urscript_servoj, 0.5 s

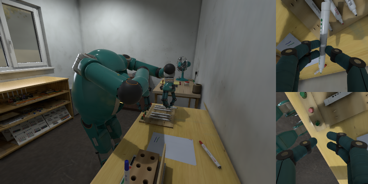R joints 78 41 -65 131 79 -99 125, 295 -63 100, 0 -1 -100, 93 -38 0, 18, tips 0 -18 146, 12 17 147, -12 17 147. L joints 76 36 -53 102 73 -87 -57, 458 -8 122, 10 -29 -95, 68 72 -15, 7, tips 0 14 145, 12 -10 146, -12 -11 146. Torso joints 468. Base. Camera 501 -767 428, -30 91 -28, 95 32 1
servoj([1.3595, 0.7223, -1.1260, 2.2896, 1.3718, -1.7305, 2.1804]) # right
rq_move(218) # right
set_thumb([0.000, -0.018, 0.146]) # right
set_index([0.012, 0.017, 0.147]) # right
set_middle([-0.012, 0.017, 0.147]) # right
servoj([1.3303, 0.6253, -0.9266, 1.7884, 1.2730, -1.5178, -0.9951]) # left
rq_move(240) # left
set_thumb([0.000, 0.014, 0.145]) # left
set_index([0.012, -0.010, 0.146]) # left
set_middle([-0.012, -0.011, 0.146]) # left
set_torso([0.468])
set_base([0.000, 0.000, 0.0000])

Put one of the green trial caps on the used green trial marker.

servoj([1.3512, 0.6412, -1.1824, 2.2440, 1.3056, -1.7110, 2.1413]) # right
set_index([0.012, 0.016, 0.147]) # right
set_middle([-0.012, 0.016, 0.147]) # right
servoj([1.3133, 0.7110, -0.9500, 1.8932, 1.1780, -1.4876, -1.0932]) # left
rq_move(255) # left
set_thumb([0.000, -0.010, 0.132]) # left
set_index([0.012, 0.010, 0.135]) # left
set_middle([-0.012, 0.009, 0.137]) # left
